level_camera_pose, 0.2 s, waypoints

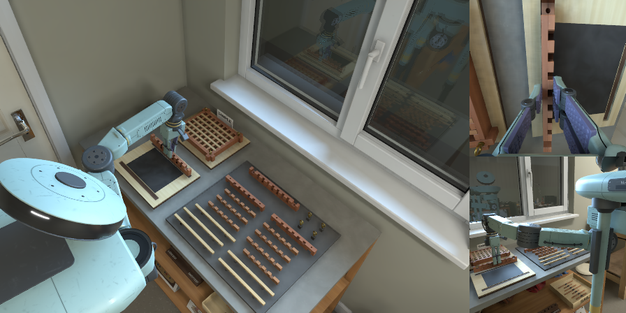R -219 1187 1078, -14 99 -8, -71 -16 -69, 15. Base. Camera 1250, 3 75 66, 100 -4 0
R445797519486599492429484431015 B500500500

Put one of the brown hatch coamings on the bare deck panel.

R445798519486599492429484431000
